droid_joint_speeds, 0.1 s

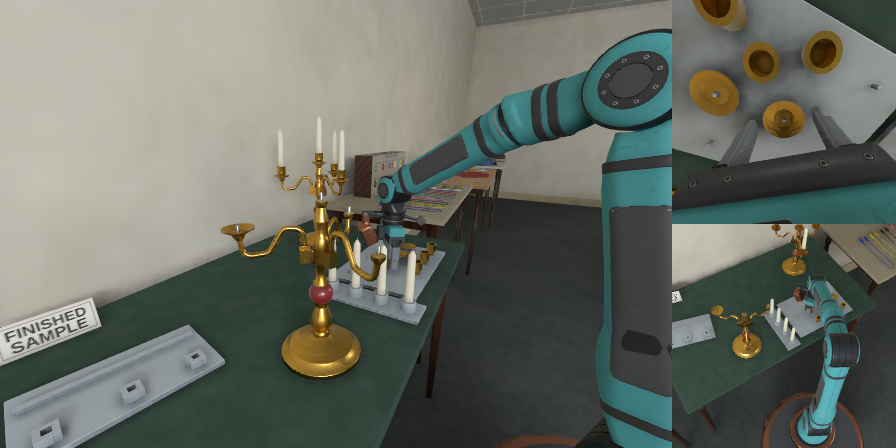R joints 6 7 112 0 61 -66, 679 -67 36, 0 0 -100, -86 50 0, 75. Base. Camera 67 605 411, 77 -58 -28, -60 -80 1

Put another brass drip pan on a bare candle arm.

[0.00, 0.00, 0.00, 0.00, 0.00, 0.00, 0.32, 0.000, 0.000, 0.00]
